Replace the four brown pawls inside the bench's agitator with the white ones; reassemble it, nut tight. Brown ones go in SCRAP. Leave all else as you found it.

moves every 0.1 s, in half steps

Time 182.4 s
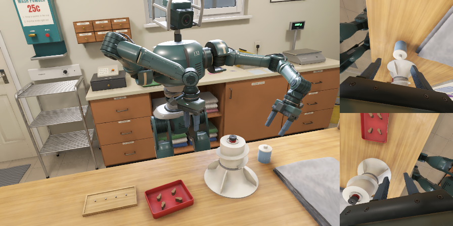C526 R512617450501600500430501572040e443529456 L605634464453586483534500406080e637578548

R440516532e446504507 L513524518487438524500
R466510517e468512500 L512536515488454518500
L507542509493472511500
L505530503497486505500
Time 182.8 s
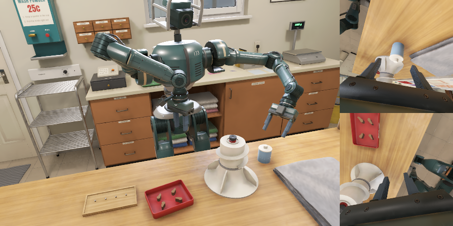C526 R503619455501600500430500571040e436530457 L607641467451578460564500424080e638578562

R502500500
L500500500500500500500
hold
L500500498
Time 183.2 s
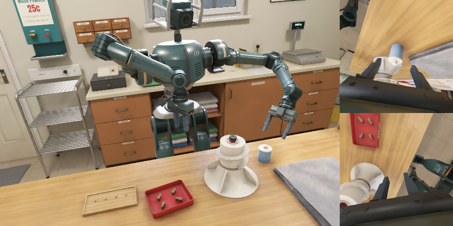C526 R503619455500600500430500571040e436530457 L608642468452577458566501425080e638579563

hold
R500502500 L500500498
R500502498 L498500498
hold
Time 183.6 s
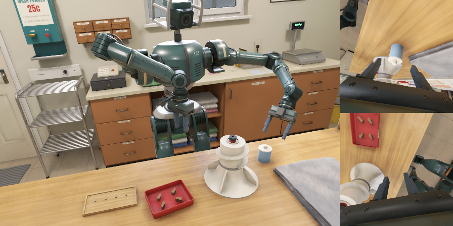C526 R503619455500600500430500571040e436530457 L607642467452577458566500425080e638579562

hold
hold
L493516493
L484530486
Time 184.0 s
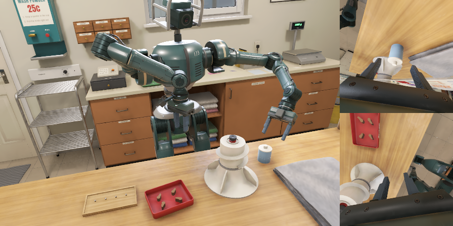C526 R503619455500600500430500571040e436530457 L606644466452577458566500425080e637579561

L482532484
L484526486
L491516491
hold
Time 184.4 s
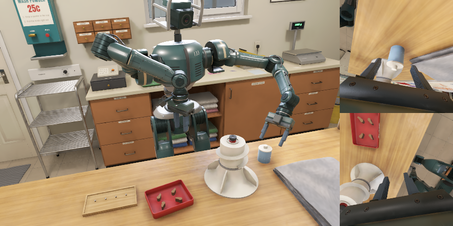C526 R503619454500600500430500571040e436530457 L603649464452577458566501425080e637583557

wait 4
L500498502
hold
hold
hold
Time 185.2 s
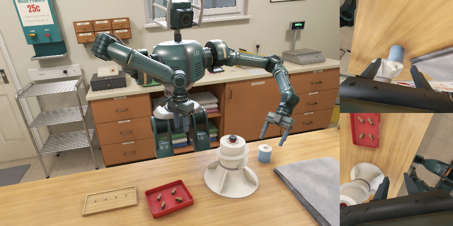C526 R503619454500600500430500571040e436530457 L604649464452577458566500425080e637582558

L488520489
L475540477
L468550472e491526461
L468550474e489526461
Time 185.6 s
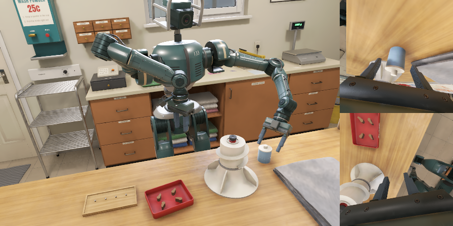C526 R503619454500600500430500571040e436530457 L599656460452577458566501425080e636586552

L473542477e489522465
L477536483e490518473
L484526484
L486522490
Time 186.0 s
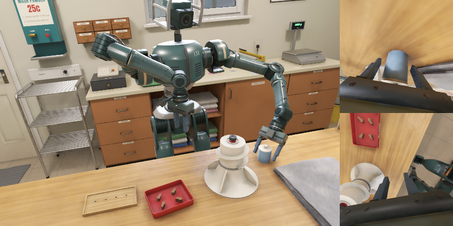C526 R503619454500600500430500571040e436530457 L594664456452577458566501425080e633591546

L493512493
hold
hold
L500500500500500500460
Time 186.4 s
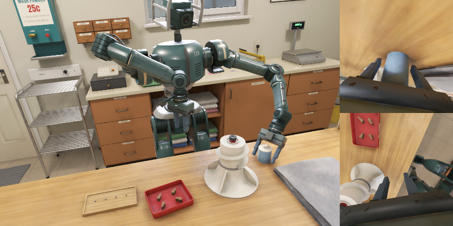C526 R503619454500600500430500571040e436530457 L593665455452577458566501425080e633592545

L500500500500500500460
L500500500500500500460
L498500500500500500460
L498500500500500500460
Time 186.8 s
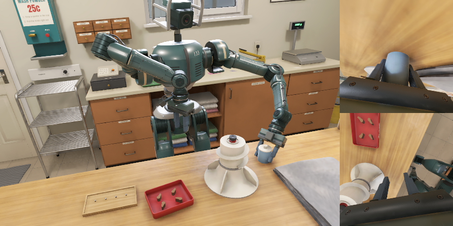C526 R503619454500600500430500571040e436530457 L593665455452577458566501425056e633592545

L500500500500500500490
L500500500500500500490
L500500500500500500490
L500494500
L500466500
L502434500
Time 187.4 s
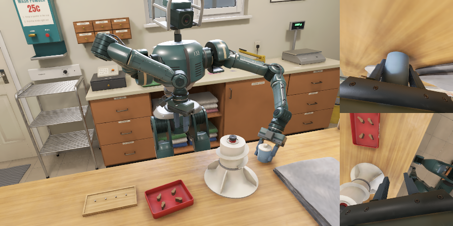C526 R503619454500600500430500571040e436530457 L593663455452577458566501425055e633591545

L502410500
L498398500500502500500
L494394497500508500500e511458507
L491394495500514502500e508462497
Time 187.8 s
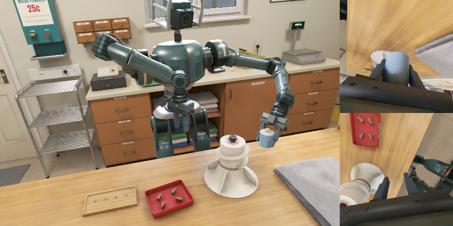C526 R503619455500600500430500571040e436530457 L593641455451577459564500423055e636582548

L487394494500518502500e505466489
L481396491500520500500e499476478
L465402483500522500500e495478462
L450414473500522500500
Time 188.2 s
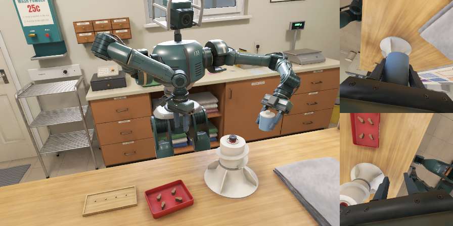C526 R503619454500600500430500571040e436530457 L588619452445577467552500415055e636576544

L434432463500522500500
L423448454500522500500
L414462449500520500500
L410470448500520500500e456488411
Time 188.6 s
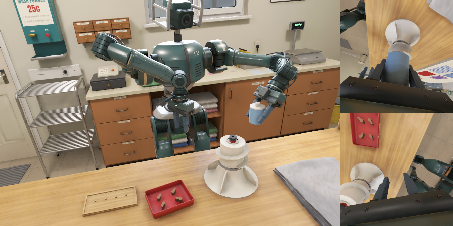C526 R503619454500600500430500571040e436530457 L574607445441577475539501408055e630574526

L410476448498518500500e450484414
L412476447498518500500
L421480452500518500500
L432488459500514500500
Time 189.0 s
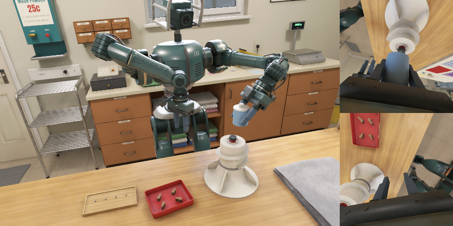C526 R503619454500600500430500571040e436530457 L555602433438577484525500403055e618571508

L456512474498508500500
L480532489498504500500
L495528497
hold
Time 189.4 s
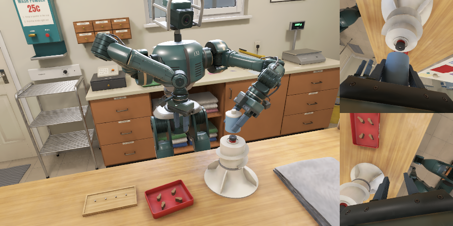C526 R503619454500600500430500571040e436530457 L547606428437577488519500402055e612573503

hold
hold
L502522502
L504544501e503516504
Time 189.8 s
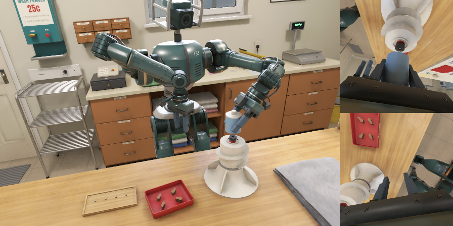C526 R503619454500600500430500571040e436530457 L547607428438577488520500402055e612574503

L502542500e500516502
L502526500e500510502
L500520500e500508502
L500520500
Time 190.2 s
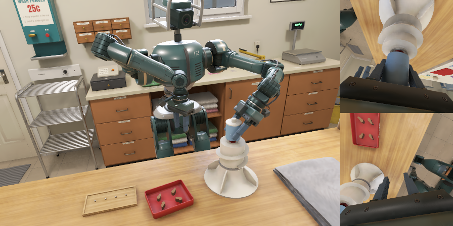C526 R503619454500600500430500571040e436530457 L547614428437577487520500402055e613577504

L500520500
L500518500
L500510500
L500504500
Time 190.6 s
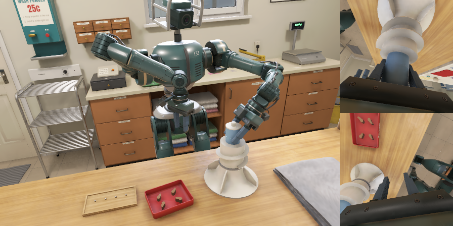C526 R503619455500600500430500571040e436530457 L547618428437577487520500402055e612579504

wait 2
L500510500
L500518500
L500526502
L500532502
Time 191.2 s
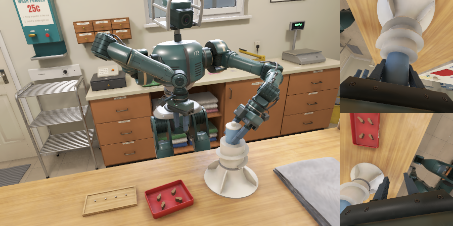C526 R503619455500600500430500571040e436530457 L547618428437576487520499402055e612579504

L500540502
L500546502
L500546502
hold
R501502496
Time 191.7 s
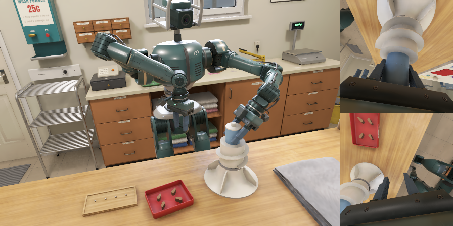C526 R503619455500600500430500571040e436530457 L547618428436576487520499402055e612580504

L500544502
L502532502
L502520502
L500506502
L500496502
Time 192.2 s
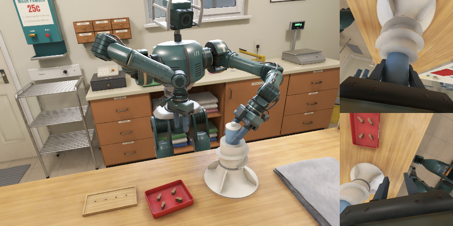C526 R503620455500600500430500571040e436530457 L547618428436576487520499402055e613580504

L500492502
hold
hold
L500492502502500500525
hold
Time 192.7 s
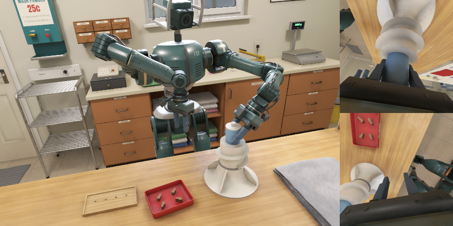C526 R503619454500600500430500571040e436530457 L547618428437576487520500402059e613580504

hold
hold
hold
hold
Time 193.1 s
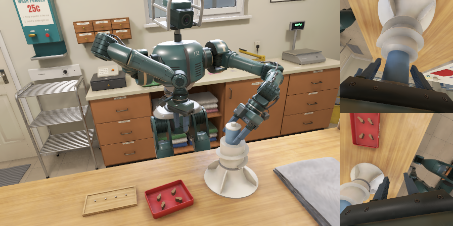C526 R503619454500600500430500571040e436530457 L547617428437577487520500402080e613579504

L510490503
L529470506e515478510
L545448508
L556432511
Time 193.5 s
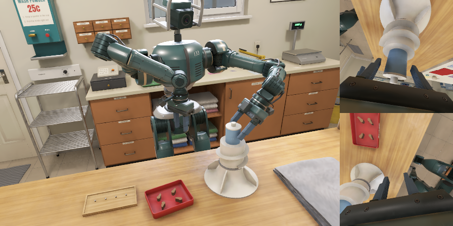C526 R503619454500600500430500571040e436530457 L553611429437577487520500402080e615575506

L560426512
L562426512
L556432511
L544446508
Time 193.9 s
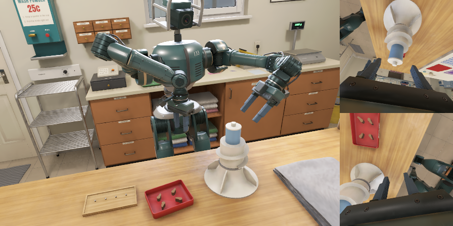C526 R503619455500600500430500571040e436530457 L565595432437577487520500402080e620569510

L529464504e507478505
L512486502
hold
hold
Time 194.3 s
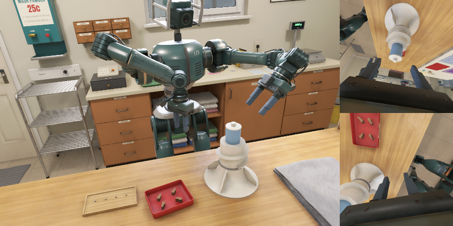C526 R503619455500600500430500571040e436530457 L569590433437577488520500402080e621566511

hold
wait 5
L498500500
hold
hold
